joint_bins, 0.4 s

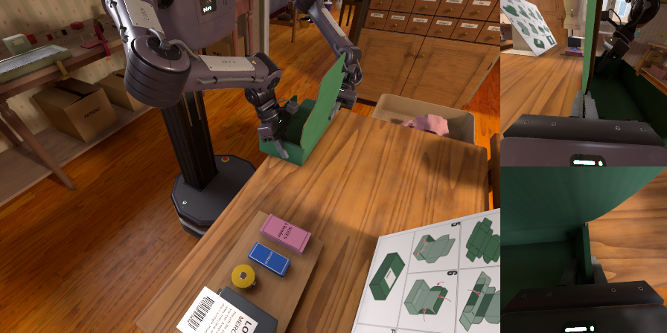R joints 73 38 -107 114 -58 -50 -23, 438 -110 791, 47 0 -88, -1 -100 0, 26. L joints 52 45 -87 69 -27 57 -149, 499 101 817, -3 -97 -24, -100 3 2, 3. Torso joints 721. Base. Camera 655 -658 1324, -38 58 -72, 86 51 -4

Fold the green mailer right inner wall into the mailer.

130 133 128 132 128 128 127 28 128 128 128 128 128 128 128 0 128 128 128 128
